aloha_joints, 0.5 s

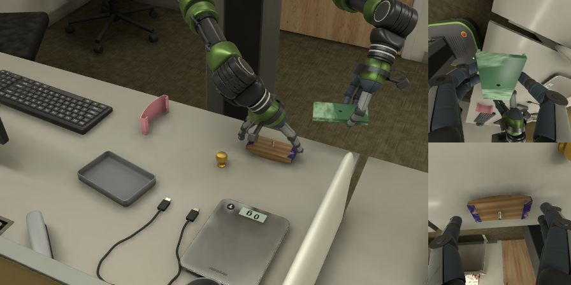R joints -21 22 56 45 -65 128, 508 54 60, -31 15 -94, -42 -91 0, 126, tips 0 -75 145, 12 74 146, -12 74 147. L joints 14 1 99 29 -69 160, 518 239 154, -6 -27 -96, 98 -18 -1, 59, tips 0 38 145, 12 -39 146, -12 -39 146. Torso joints 725. Base. Camera 1580 -72 907, -78 -1 -62, -1 100 0
[0.236, 0.022, 1.736, 0.504, -1.210, 2.788, 0.47, 0.000, 0.038, 0.145, 0.012, -0.039, 0.146, -0.012, -0.039, 0.146, -0.363, 0.378, 0.969, 0.784, -1.128, 2.229, 1.00, 0.000, -0.075, 0.145, 0.012, 0.074, 0.146, -0.012, 0.074, 0.147, 0.725, 0.000, 0.000, 0.000]

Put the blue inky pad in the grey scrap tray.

[0.236, 0.022, 1.738, 0.504, -1.211, 2.788, 0.35, 0.000, 0.021, 0.142, 0.012, -0.024, 0.144, -0.012, -0.024, 0.144, -0.383, 0.419, 0.811, 0.804, -1.045, 2.171, 1.00, 0.000, -0.075, 0.145, 0.012, 0.073, 0.146, -0.012, 0.074, 0.146, 0.725, 0.000, 0.000, 0.000]
